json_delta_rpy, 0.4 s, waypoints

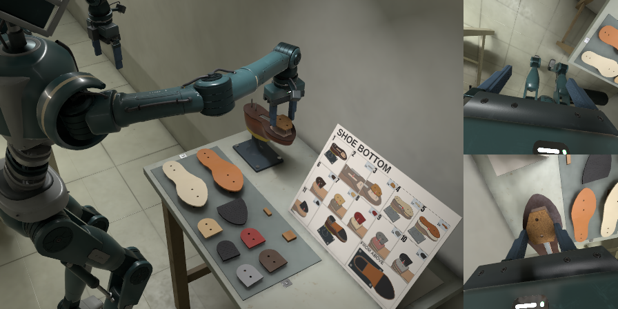R 585 -380 221, 1 1 -100, -97 25 -1, 53. L 328 130 316, 0 0 -100, 0 -100 0, 110. Base. Camera -353 -1172 1077, 53 57 -63, 73 -68 0

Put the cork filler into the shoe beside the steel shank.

{"right": {"position": {"x": 0.0, "y": 0.7, "z": -9.4}, "grip": 0.43}, "base": {"forward": 0.0, "left": 0.2, "turn_left": 0.0}}
